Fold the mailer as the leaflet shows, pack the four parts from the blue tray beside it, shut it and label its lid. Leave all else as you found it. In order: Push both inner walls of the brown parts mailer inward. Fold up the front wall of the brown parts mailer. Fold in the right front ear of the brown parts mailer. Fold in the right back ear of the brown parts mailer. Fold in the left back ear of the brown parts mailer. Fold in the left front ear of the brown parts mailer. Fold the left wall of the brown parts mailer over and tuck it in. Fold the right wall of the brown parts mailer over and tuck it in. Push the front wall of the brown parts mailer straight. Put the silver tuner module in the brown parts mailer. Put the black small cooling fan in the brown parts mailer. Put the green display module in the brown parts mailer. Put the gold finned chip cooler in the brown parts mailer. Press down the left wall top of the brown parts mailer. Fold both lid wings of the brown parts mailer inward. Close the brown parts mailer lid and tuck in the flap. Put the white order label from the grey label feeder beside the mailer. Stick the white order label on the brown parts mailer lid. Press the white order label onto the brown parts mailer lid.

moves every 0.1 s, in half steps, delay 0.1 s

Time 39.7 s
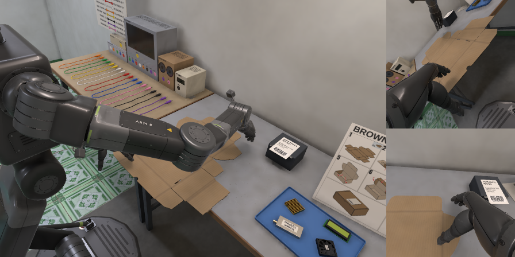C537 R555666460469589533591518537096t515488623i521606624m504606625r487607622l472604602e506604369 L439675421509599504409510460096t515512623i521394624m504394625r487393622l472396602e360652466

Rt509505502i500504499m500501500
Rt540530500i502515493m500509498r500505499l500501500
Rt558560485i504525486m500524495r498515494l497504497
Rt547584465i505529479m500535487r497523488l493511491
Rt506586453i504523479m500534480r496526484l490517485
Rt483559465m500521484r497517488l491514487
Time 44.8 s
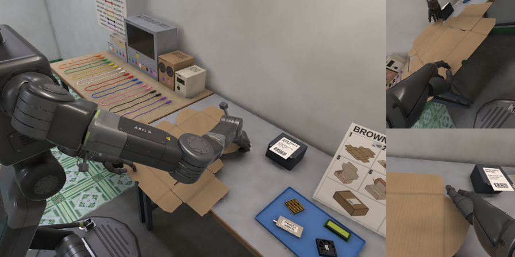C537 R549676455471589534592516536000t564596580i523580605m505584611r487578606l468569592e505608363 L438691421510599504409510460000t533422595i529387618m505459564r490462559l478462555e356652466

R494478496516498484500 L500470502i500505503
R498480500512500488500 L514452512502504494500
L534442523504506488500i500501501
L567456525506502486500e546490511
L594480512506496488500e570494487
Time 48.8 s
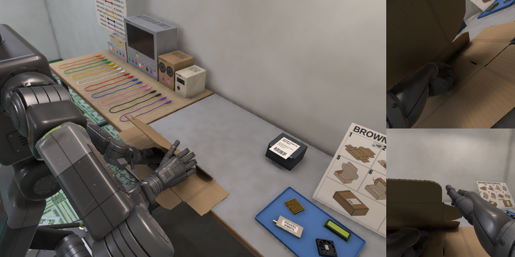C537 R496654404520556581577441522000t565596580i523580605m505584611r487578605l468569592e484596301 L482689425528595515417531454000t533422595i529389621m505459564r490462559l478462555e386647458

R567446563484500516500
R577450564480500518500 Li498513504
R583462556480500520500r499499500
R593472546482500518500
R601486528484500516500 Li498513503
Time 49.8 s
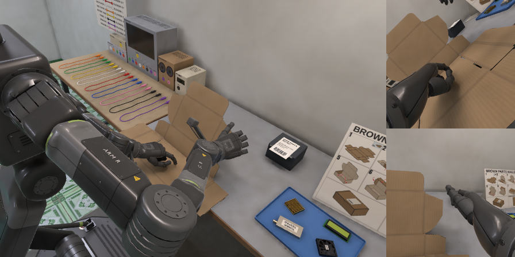C537 R539645418501577563589470535000t565596580i523580605m505584611r487578606l468569592e493590308 L481682427524596512413527459000t533422595i527402624m505459564r490462559l478462555e387645463

R479568468470490487500 L489478558490534520500i502489498
R473570467470490485500 L491480558490534520500
R473572467470490487500 L491484556490534520500i501495498
R473572469470490487500 L493482556490536520500
R475572469470490487500e502512506 L493482556490534520500
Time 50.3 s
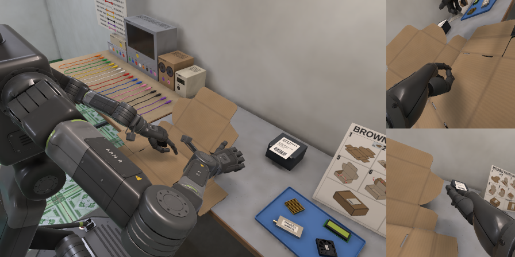C537 R535663409506591542582471550000t565596580i523580605m505584611r487578605l468569592e493591309 L478677441508600499401508485000t533422595i529391622m505459564r490462559l478462555e386635483

R475566471470490487500 L493484556490534520500
R484542480480492490500 L491484556490534520500
R490518490 L491482556490534518500
L491482554490534518500
L491484556490534520500
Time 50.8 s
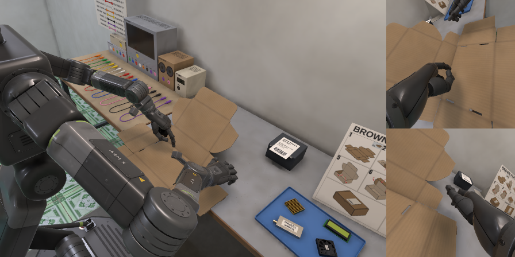C537 R531675403512596527576474559000t565596580i523580605m505584611r487578605l468569592e493594310 L476673455489599492402491516000t533422595i529390621m505459564r490462559l478462555e386622497

L493484554490534520500
L493484550490532518500
L495488532492522512500
L496494512496510506500
L496498500
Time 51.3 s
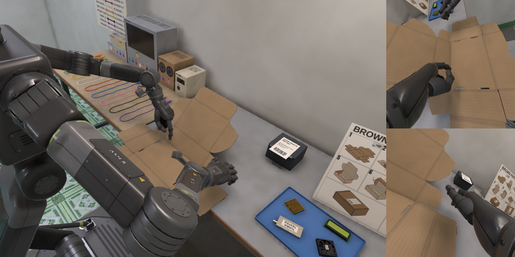C537 R531675403512596527577474559000t565596580i523580605m505584611r487578605l468569592e493594310 L474670466473596489411479540000t533422595i529390621m505459564r490462559l478462555e390614501

hold
hold
hold
B497498500
B488490499
B476479498
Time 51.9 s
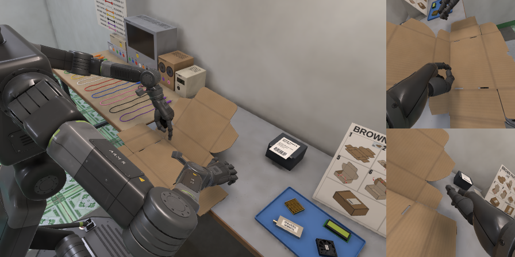C537 R531675403511596526577474559000t565596580i523580605m505584611r487578605l468569592e493594309 L474670466473596489411479541000t533422595i529390621m505459564r490462559l478462555e391613500

B467471497
B464470497
B469474498
B481484499
hold
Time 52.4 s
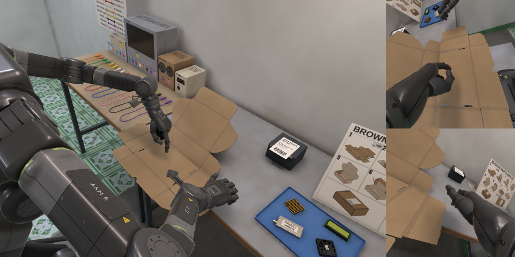C537 R528674380512596527577474558000t564596580i523580605m505584611r487578605l468569592e489594287 L471669444473596490411479541000t533422595i529390621m505459564r490462559l478462555e389613479

hold
hold
hold
hold
hold
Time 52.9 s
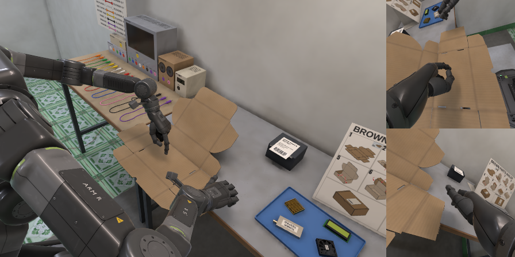C537 R529675380512596526577475558000t564596580i523580605m505584611r487578605l468569592e490594287 L472670444472596489411479541000t533422595i529390621m505459564r490462559l478462555e391613478

hold
hold
hold
hold
Ri500503501
Rt498502498i501518507m500510505r500504503
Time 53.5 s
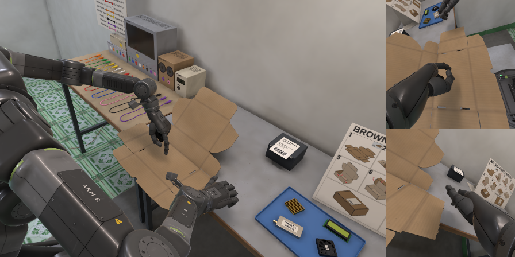C537 R529674380512596526577474558000t565596580i523580605m505584611r487578605l468569592e490594287 L472669444473596490411479541000t533422595i529390621m505459564r490462559l478462555e391613478

Rt495505497i502539506m500532509r499521509l499508505
Rt495506496i503552494m499551503r498543506l496526508
Rt494505497i503542486m499551490r497551496l494542500
Rt494504498i502521488m499532485r497540487l494542489
Rt496503498i501507494m500513490r498522486l497523490
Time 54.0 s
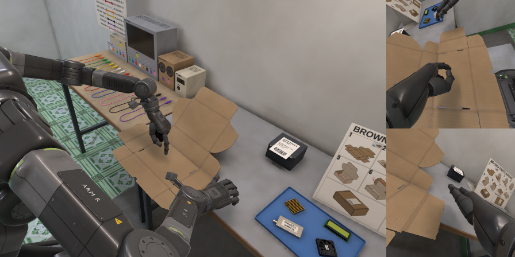C537 R529674380512596526577474558019t559601576i526635605m504636616r484621613l464596599e490594287 L472669444473596490411479541000t533422595i529390621m505459564r490462559l478462555e391613478

Rt498501499i500503496m500508492r499510490l498509493
Rl499504496
Lt500502502m500501501
Rr500501499 Lt499516516i498501501m500502512
Lt494542529i496503502m500490541r500499501l500500501
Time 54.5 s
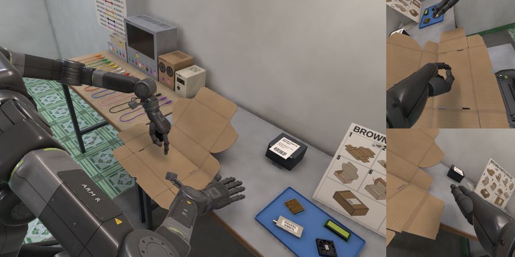C537 R529674380512596526577474558030t555604575i527643597m504653602r482644598l460622586e490594287 L472669444473596490411479541000t533423596i529390621m505460564r490462559l478462555e391613478

Lt487567528i495507504m500459557r500498505l500499502
Lt487566515i496505503m501435546r500499504l501499503
Lt488550501i498502501m501445520l501500502
Lt493528496r500500502l501500502
Lm500490499
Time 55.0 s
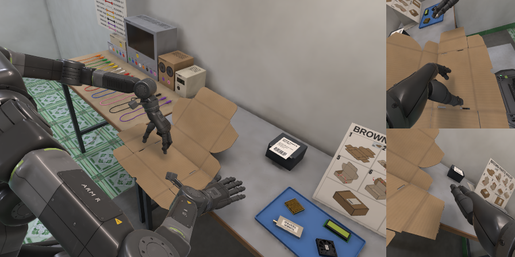C537 R529674380512596526577474558030t555604575i527643597m504653602r482645597l460622586e490594287 L472669444473596489411479541084t519499627i523396625m506404626r490461563l479462557e391613478

hold
Lr500499501l500499501
R494504496 L502502498500502498500r500499501
R458510485498496498500 L510510500502512490500r500499501
R419518472496492496500 L520520500504522480500
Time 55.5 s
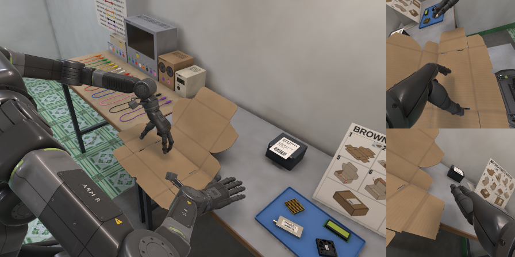C537 R527675380512596526577474558030t555604575i526643597m504653602r482645597l460622586e489594286 L472670444474596490412480542096t515512623i523397625m506394625r490460565l478461559e391614478

R395522464496490496500 L524526500505526472500
R393522464496490496500 L524528500505528472500
R393522466494490498500 L524534502505526472500
R393524466494490498500 L522540500505524474500
R393524464496490498500 L516542502504518482500
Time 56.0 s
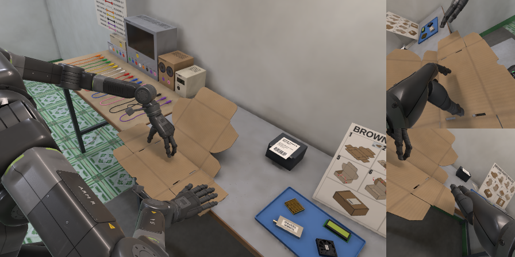C537 R504679372513596523571474565030t555604575i526643597m504653602r482645597l460622585e486591282 L478676445493600497420496560096t515512623i523397625m506394625r490460566l478461559e390618475

R393524464496492496500 L508538500
R397522466494492496500 L504534498
R397524468494490496500 L502530498
R395526474494488498500e480546498 L498530500502500502500m500498500
R398528488496488500500e476558502 Lm499497501
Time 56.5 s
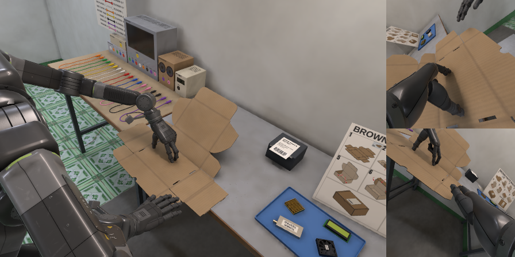C537 R476684363516597520565475572030t555604575i526643597m504653602r482645597l460622585e482596279 L481682445503600498425503566096t515513623i523396625m507396624r490460566l478461559e390622472

R406528518496486500500 Lm499496501
R413530546496484500500 Lm499495501
R417532562498482502500 Lm499494501
R421534566498482502500 Lt499497501
R433538565498486502500 Lm499493501
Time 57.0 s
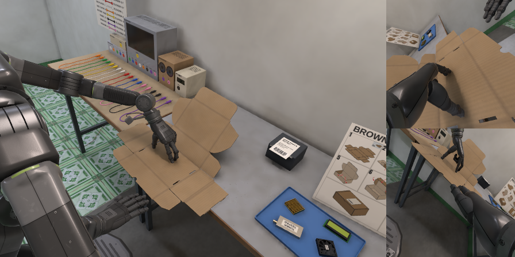C537 R451691369514597519555476580030t555604575i526643597m504653602r482645597l460622585e474614282 L481682445503600499425503566096t516514622i523396625m507397625r490460566l478461559e390622472

R447542563e461586553
R465542563500498502500e465576555 Lm499492501
R479540562e467566555 Lt499497500m499492501
R503528560e481548548 Lm499491501
R525510553e499530542
